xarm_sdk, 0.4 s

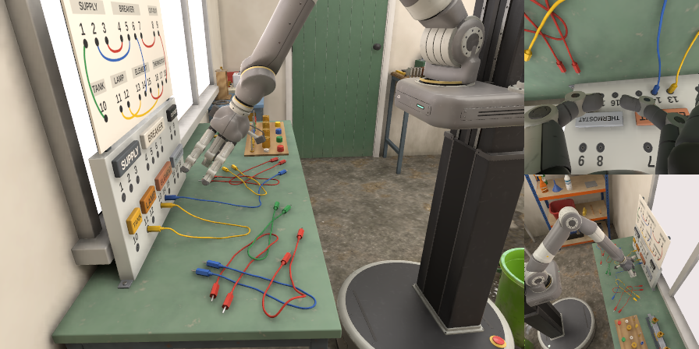R 717 2 112, 53 -11 -84, 26 96 3, 22, tips 0 -24 158, 30 124 157, 0 22 160, -30 125 157. Camera 623 925 479, -5 -91 -41, -100 8 -4
arm.set_servo_cartesian([717.1, 1.6, 111.8, 177.7, 32.6, 163.5])
arm.set_gripper_position(126)
arm.move_thumb(0.0, -24.1, 157.9)
arm.move_index(30.3, 124.3, 157.0)
arm.move_middle(0.0, 21.7, 160.4)
arm.move_ring(-30.3, 124.9, 156.7)

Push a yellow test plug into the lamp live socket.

arm.set_servo_cartesian([679.6, -83.0, 94.1, 176.2, 32.0, 135.5])
arm.move_thumb(0.0, -24.3, 157.8)
arm.move_index(30.3, 124.4, 156.9)
arm.move_middle(0.0, 22.1, 160.3)
arm.move_ring(-30.3, 124.2, 157.1)
